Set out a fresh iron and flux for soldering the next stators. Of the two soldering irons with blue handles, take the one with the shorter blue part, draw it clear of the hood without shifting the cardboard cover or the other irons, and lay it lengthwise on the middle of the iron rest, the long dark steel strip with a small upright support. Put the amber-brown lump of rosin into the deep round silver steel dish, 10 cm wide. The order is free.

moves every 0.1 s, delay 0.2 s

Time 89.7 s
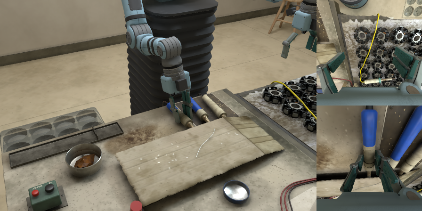C534 R522650456521595477588492547030e484607522 L622610490500600500589500545120e596567542

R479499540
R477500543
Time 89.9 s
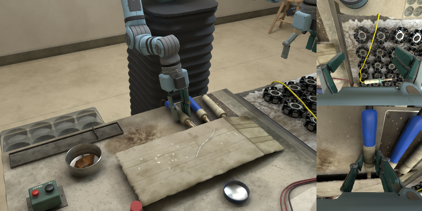C534 R520649460521595477588493547031e482609526 L622610490500600500589500545120e596567542

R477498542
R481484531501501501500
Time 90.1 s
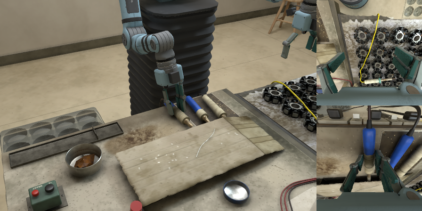C534 R516649468521595476588493547031e478613533 L622610490500600500589500545120e596566542

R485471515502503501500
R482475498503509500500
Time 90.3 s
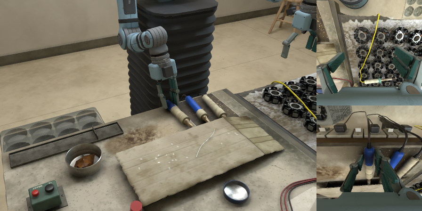C534 R511648477521595476588493547031e472615540 L622610491500600500589500545120e596566542

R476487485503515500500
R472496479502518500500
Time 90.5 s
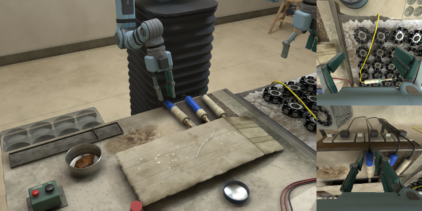C534 R507642481520595476589493546031e470616541 L622610491500600500589500545120e596566542

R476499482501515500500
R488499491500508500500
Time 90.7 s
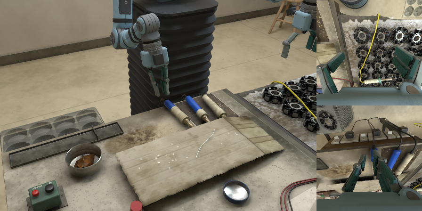C534 R503639478518595476593492536015e465614536 L622610491500600500589500545120e596567542

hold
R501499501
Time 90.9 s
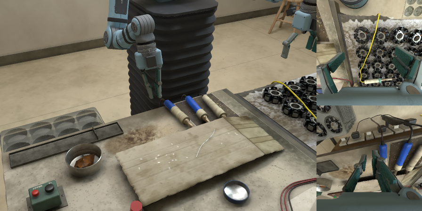C534 R497639474515596475597491525015e460612533 L622610490500600500589500545120e596567542

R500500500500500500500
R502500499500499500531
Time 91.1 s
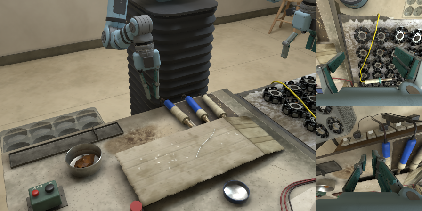C534 R496639473515596474597491523015e459612532 L622610490500600500589500545120e596567542

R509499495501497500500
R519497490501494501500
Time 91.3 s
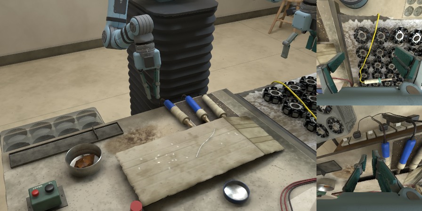C534 R497639473515596474597491523015e459612532 L622610491500600500589500545120e596567542

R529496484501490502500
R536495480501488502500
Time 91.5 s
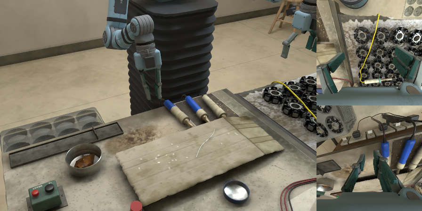C534 R498639472515596475597491524030e461612531 L622610490500600500589500545120e596567542

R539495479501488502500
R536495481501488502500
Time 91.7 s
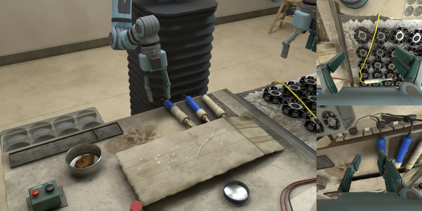C534 R504638469515596477595492531046e469611528 L622610490500600500589500545120e596567542

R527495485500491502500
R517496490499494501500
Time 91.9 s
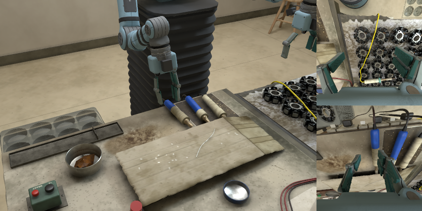C534 R512637464516597480592493539046e478609524 L622610490500600500589500545120e596567542

R508498495
hold
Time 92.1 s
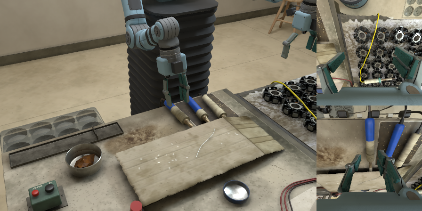C534 R517637462515597482589494544046e485606520 L622610490500600500589500545120e596567542

hold
R500510500
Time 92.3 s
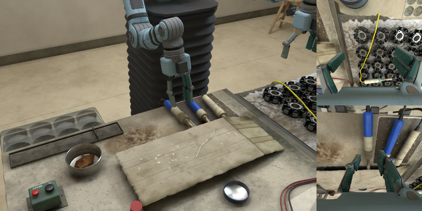C534 R520636460515597482588495547046e487604519 L622610490500600500589500545120e596567542

R500520500
R500524500
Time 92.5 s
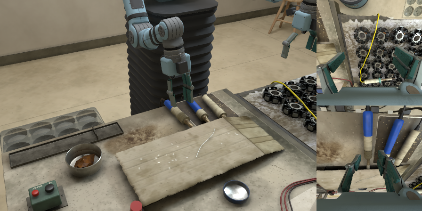C534 R520636460516597482588495547046e487605519 L622610490500600500589500545120e596567542

R500524500
R499521501
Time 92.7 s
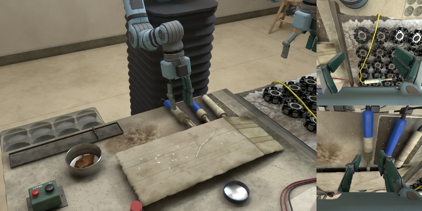C534 R520640460516597482588495547046e486605520 L622610490500600500589500545120e596567542

R499516501
R499510500
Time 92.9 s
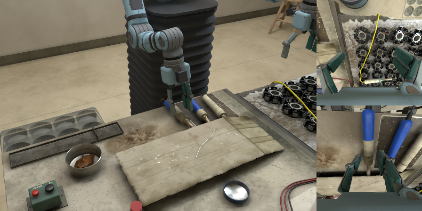C534 R520645460516597482588495547046e486606522 L622610490500600500589500545120e596567542

R500503500
hold
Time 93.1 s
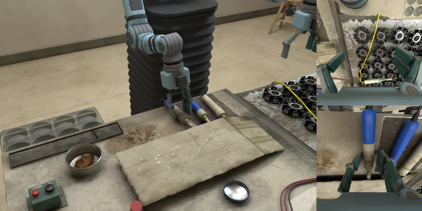C534 R520649460516597482588495547046e485607523 L622610490500600500589500545120e596567542

hold
R500500500500500500469
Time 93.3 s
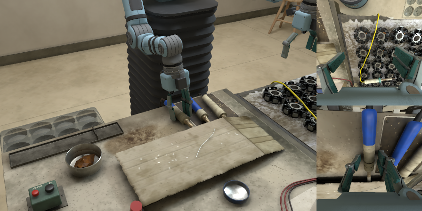C534 R520650460516597482588495547046e485607523 L622610490500600500589500545120e596567542

hold
hold
